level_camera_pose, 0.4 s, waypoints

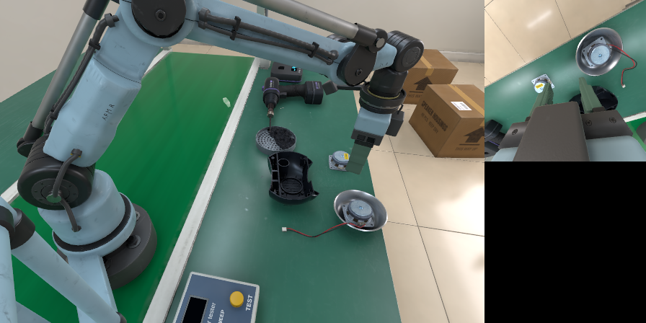R 232 366 401, 0 100 0, -46 -1 -89, 53. Camera 458, -1 68 73, 100 1 0
R558592350500600500454499411053

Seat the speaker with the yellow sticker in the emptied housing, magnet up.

R559596369500600500448500414056
